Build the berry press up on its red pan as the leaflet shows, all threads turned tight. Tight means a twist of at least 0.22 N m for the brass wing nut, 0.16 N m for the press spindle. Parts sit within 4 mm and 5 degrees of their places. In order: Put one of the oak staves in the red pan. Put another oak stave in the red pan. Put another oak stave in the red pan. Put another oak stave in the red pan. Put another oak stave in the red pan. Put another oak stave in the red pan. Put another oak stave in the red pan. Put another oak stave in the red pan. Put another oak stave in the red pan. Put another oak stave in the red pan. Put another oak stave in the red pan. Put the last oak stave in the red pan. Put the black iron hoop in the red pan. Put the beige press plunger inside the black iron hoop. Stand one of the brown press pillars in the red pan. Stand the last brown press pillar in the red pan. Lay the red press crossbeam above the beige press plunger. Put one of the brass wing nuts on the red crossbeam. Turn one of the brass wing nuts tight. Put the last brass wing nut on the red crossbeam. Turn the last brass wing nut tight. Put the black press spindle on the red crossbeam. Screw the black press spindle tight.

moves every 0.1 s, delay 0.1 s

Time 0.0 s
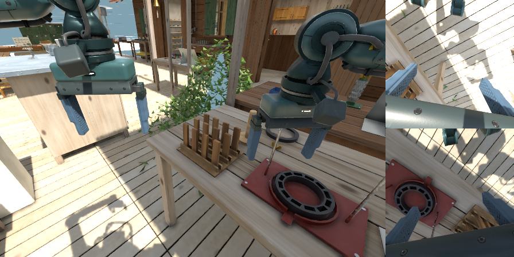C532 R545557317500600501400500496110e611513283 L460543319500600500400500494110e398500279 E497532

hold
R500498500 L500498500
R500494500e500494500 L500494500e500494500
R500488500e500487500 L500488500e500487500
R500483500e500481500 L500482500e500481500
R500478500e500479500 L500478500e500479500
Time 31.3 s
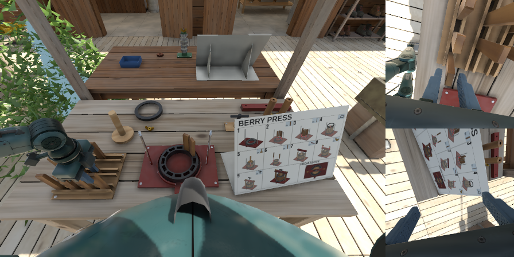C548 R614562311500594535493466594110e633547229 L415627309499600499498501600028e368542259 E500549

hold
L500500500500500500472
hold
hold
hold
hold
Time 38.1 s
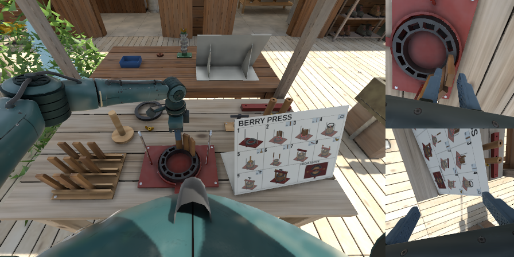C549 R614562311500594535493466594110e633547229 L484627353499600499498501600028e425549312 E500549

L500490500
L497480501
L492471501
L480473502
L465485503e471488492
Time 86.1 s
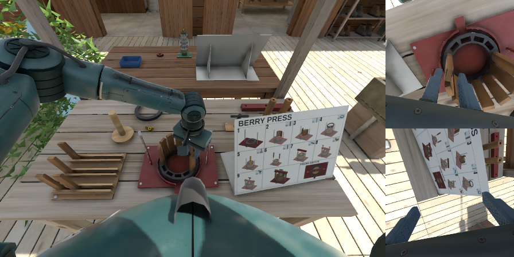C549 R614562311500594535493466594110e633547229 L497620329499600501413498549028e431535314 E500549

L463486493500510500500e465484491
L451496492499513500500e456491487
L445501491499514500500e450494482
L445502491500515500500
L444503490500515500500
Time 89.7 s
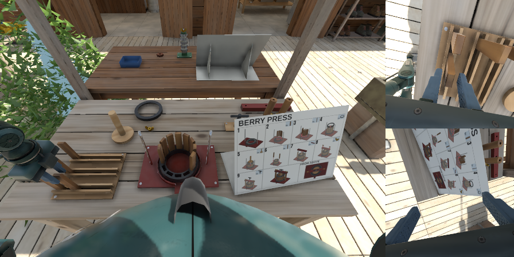C549 R614562311500594535493466594110e633547230 L387627308498600499499501600028e365539245 E500549

L500500500
hold
hold
hold
L500497500
L500490500
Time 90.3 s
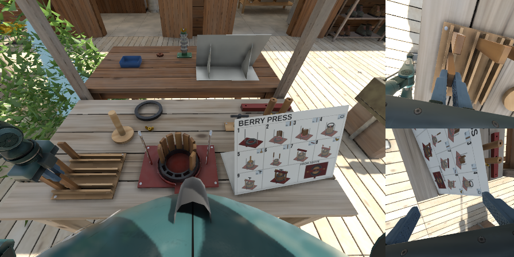C548 R614562311500594535493466594110e633547230 L387627308499600499499501600011e365539245 E500549

L502478501
L505466500500499500500
L516463502500497501500
L532470504499495500500
L545478506499494500500
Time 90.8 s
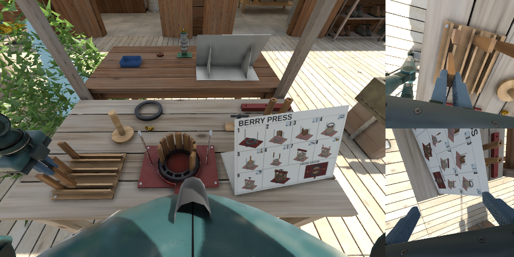C548 R614562311500594535493466594110e633547230 L390615309499600499496501600011e364539241 E500549

L550483507500493500500
L553485507500493500500e507490536
L553486506500493499500e510486539
L554486506500492499500
L553485507500492500500
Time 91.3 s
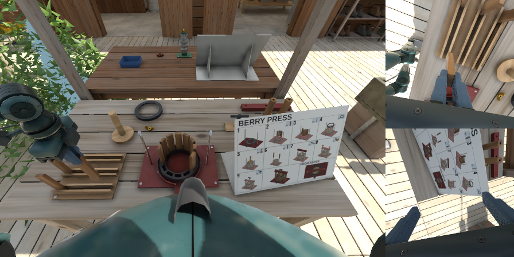C548 R614562311500594535493466594110e633547230 L416605313499600499484500599011e367534258 E500549

L553485507500492500500
L553486506500492499500
L553486506500492499500
L553486507500492499500e534485542
L553485507500493499500
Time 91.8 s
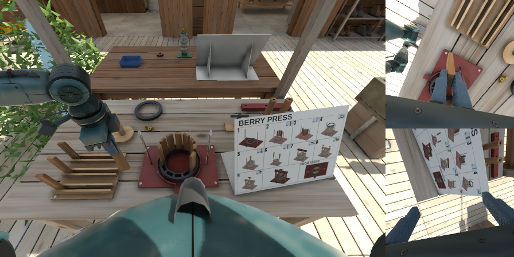C548 R614562311500594535493466594110e633547230 L444597317499600500470500595011e379527282 E500549

L553485507500493500500
L553486506500492500500
L553486507500492499500e546489529
L552486507500493499500e545488524
L551487506500493499500e547491521
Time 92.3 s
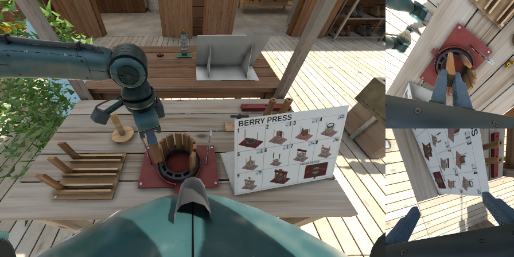C549 R614562311500594534493466594110e633547229 L473590320499600499457500590011e401521301 E500549

L543497505501494500500e540498517
L530512504501496500500e529505512
L517530503500497499500e518514509
L507544501500499499500e511523508
L501551500e507527507
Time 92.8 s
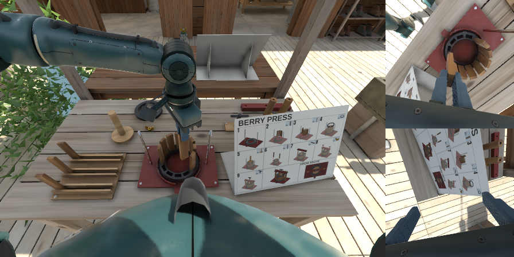C548 R614562311500594534493466594110e633547230 L492592323499600500448500586011e420521310 E500549

L499551500e505526505
L499543500e504522503
L500530500
L500515500
L500506500
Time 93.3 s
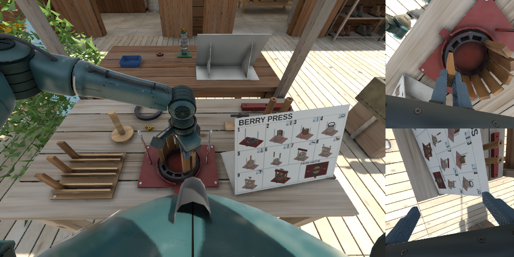C549 R614561311500594534493466594110e633547230 L493615323500600500449500586011e423532312 E500549

L500501500
hold
hold
L500504500
L500508500
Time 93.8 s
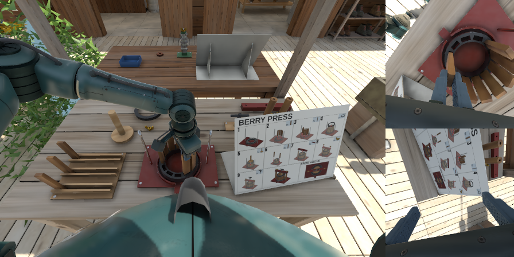C549 R614561311500594535493466594110e633547230 L493616323500600500449500586011e423533312 E500549

L500512500
L500515500
L500517500
L500516500
L500510500
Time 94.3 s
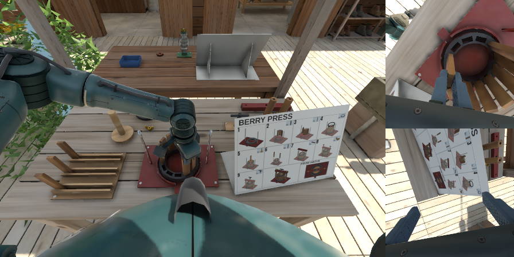C549 R614561311500594535493466594110e633547230 L492624323499600500449500586011e424537313 E500549

hold
hold
L500500500500500500517
hold
hold
hold
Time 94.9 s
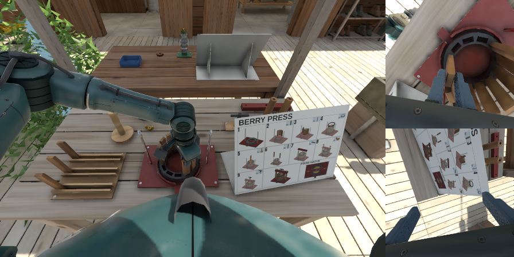C549 R614561311500594535493466594110e633547230 L493626323500600500449500586023e424539313 E500549

L500499499
L500493500
L499485500
L494475500e492482498
L486470500500501500500
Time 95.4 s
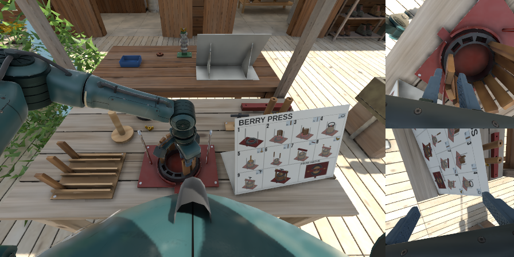C549 R614561311500594535493466594110e633547230 L492623323500600500449500586028e424537313 E500549

L471478500500504500500
L457492500500506500500
L448499500500506500500
L445502500500506500500e455495476
L444503499500507500500
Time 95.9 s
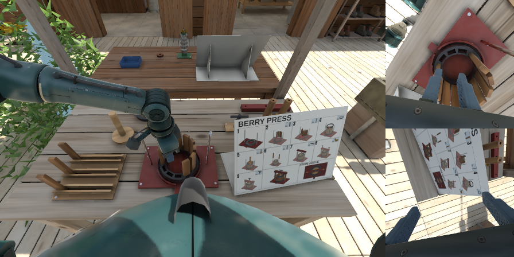C549 R614563311500594535493466594110e633547229 L475616323500600500455500589028e407533306 E500549

L444502499500507500500
L444502500500507501500
L444503500499507501500e465500466
L444503501499507501500e467499464
L445503502500506500500e472502464
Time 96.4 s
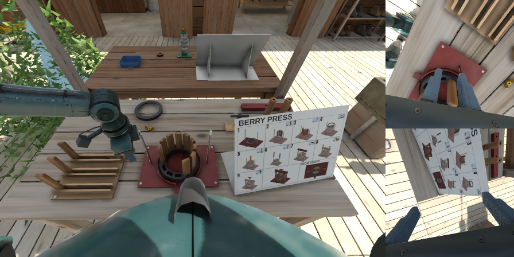C548 R614562311500594535493465594110e633547230 L445616322500600500467500594028e384531289 E500549

L445503505500506501500e476503466
L446502509500507501500e482504471
L447502513500507501500e485503474
L446503515500507500500e489504479
L447503518500507500500e493504486
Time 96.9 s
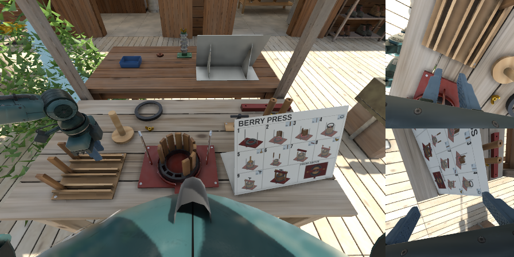C548 R614562311500594535493466594110e633547229 L416618325499600499478500598028e372533272 E500549

L448502520500507501500e497503494
L448502520500507501500e499500497
L448502519500507501500
L450502519500507500500
L455502518500506500500
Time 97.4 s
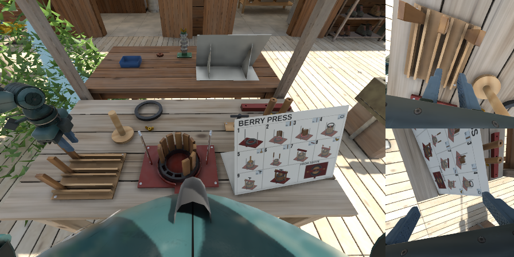C549 R614562311500594534493466594110e633547229 L388619335499600499491501600028e371534268 E500549

L467502513500505501500
L479501508
L490500504501501500500
hold
hold
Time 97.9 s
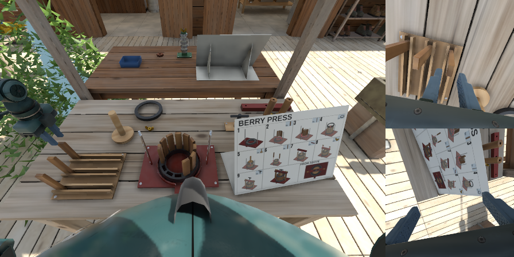C549 R614562311500594535493466594110e633547229 L372619341499600498498502600028e372536271 E500549

hold
L500504500500500501500
L500509500
L501514501
L501516501500501500500
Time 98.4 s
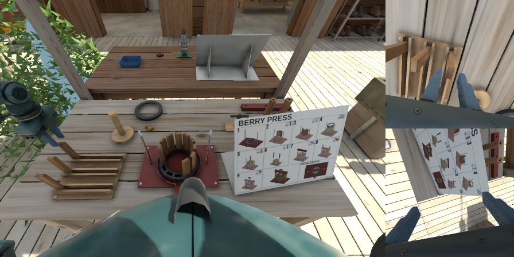C548 R614562311500594535493466594110e633547230 L372622341499600499498501600028e372536272 E500549

L500515500
L500511500
L500505500
hold
hold
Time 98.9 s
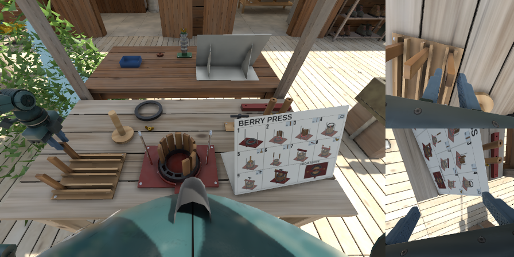C549 R614562311500594535493466594110e633547230 L372627341499600499499501600028e373539274 E500549

L500500500500500500472
hold
hold
hold
hold
hold
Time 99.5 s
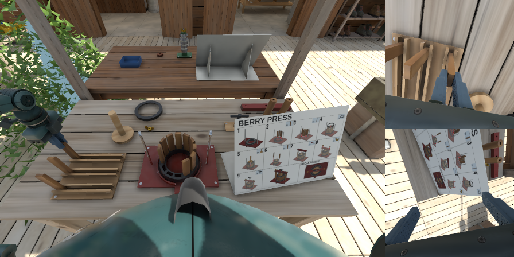C549 R614562311500594535493466594110e633547230 L372627341499600499499501600011e373539274 E500549

L500497500
L500490500
Re500499500 L501479500e497489495
L505466499
L515463497
L529470494
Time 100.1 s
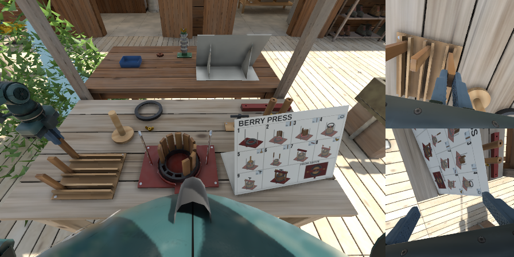C549 R614562311500594534493466594110e633547229 L373619341499600499499501600011e372535271 E500549

L541479492
L548484491
L551487490e503491505
L552487490
L552487490
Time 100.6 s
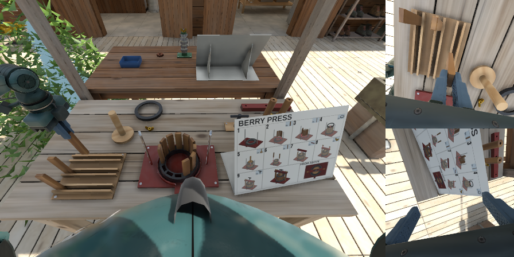C549 R614562311500594535493466594110e633547229 L394607337498600499498501600011e371531269 E500549

L551487490
L552487490
L552487490e513488519
L551487490
L551487490
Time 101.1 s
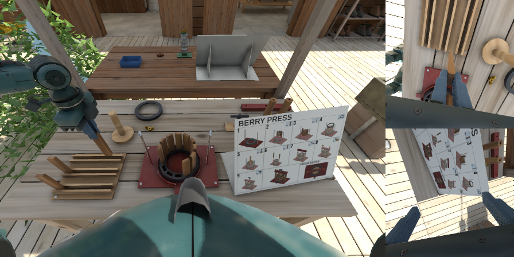C548 R614562311500594534493466594110e633547229 L422600332498600499498501600011e376526276 E500549

L552487490
L552488490
L551488490e528487527
L551487490e531485526
L552486490e533486525
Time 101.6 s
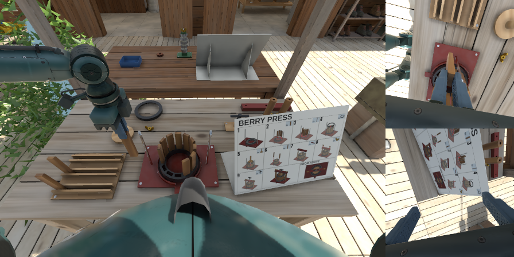C549 R614562311500594535493466594110e633547230 L449594327498600499498501600011e387520290 E500549

L552487490e536488524
L550488490e538489522
L548490491e539490520
L540500493
L527516495
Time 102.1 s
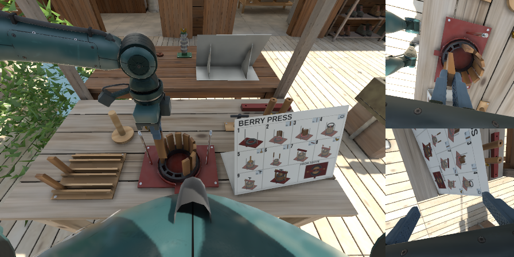C549 R614562311500594535493466594110e633547229 L477587322499600500498500600011e407514302 E500549

L514532497
L505545499
L501551500e509524509
L500550500
L499540500
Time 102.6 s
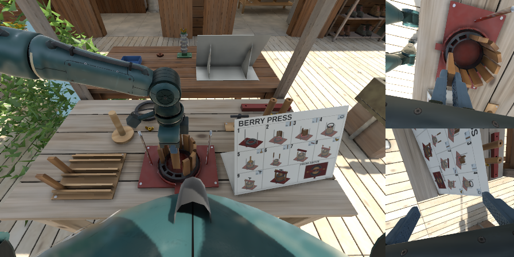C549 R614562311500594534493466594110e633547229 L485605320499600499499501600011e416522309 E500549

L499528499
L500515500
hold
hold
hold
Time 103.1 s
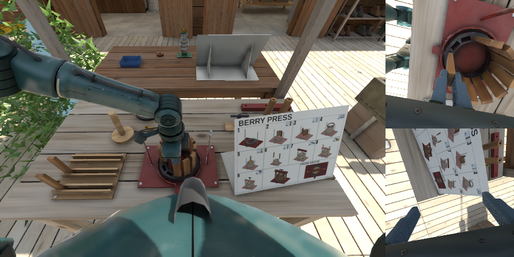C549 R614562311500594535493466594110e633547229 L484618320499600500499500600011e418529310 E500549

hold
L500503500500499500500
L500508500
L499513500
L499515500
L500515500
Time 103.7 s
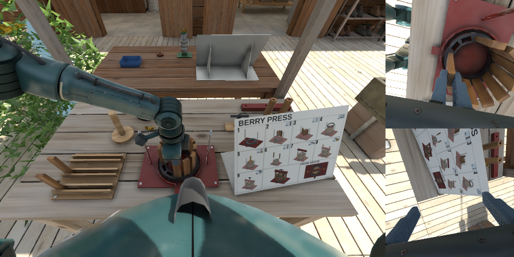C548 R614562311500594535493466594110e633547230 L484621320499600500498500600011e418531311 E500549

L500514500
L500509500
hold
hold
hold
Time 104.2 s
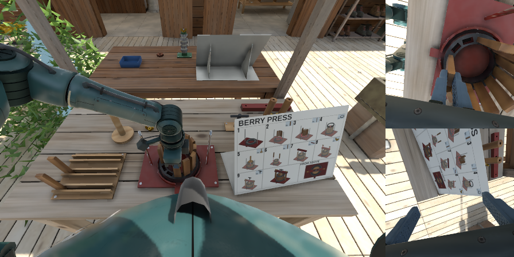C548 R614562311500594535493465594110e633547230 L484626320499600500498500600011e419534311 E500549

L500502499500500500517
hold
hold
hold
L500496500e501494500
L500489500
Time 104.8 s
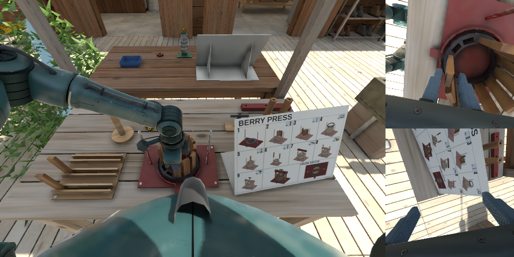C548 R614562311500594535493466594110e633547229 L484626320499600500498500600028e419535311 E500549

L498479501
L492471501
L479473501
L463485501
L451496503e459493479
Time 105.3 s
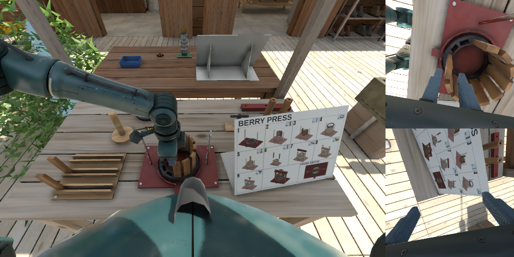C548 R614562311500594535493466594110e633547229 L480616320499600500498500600028e413528309 E500549

L446501503e458494475
L445502502
L444503502
L444504502e458509464
L443503503e462513462
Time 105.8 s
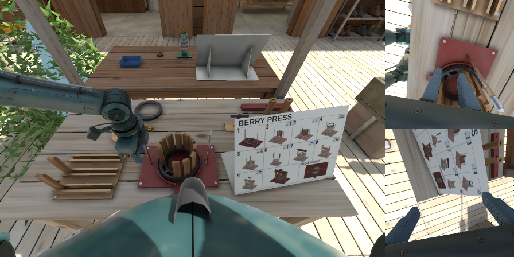C548 R614562311500594535493466594110e633547229 L452615322499600500498500600028e391526294 E500549

L443503503
L444503503
L445502503e476511463
L444502502e480512464
L443503502e485508468
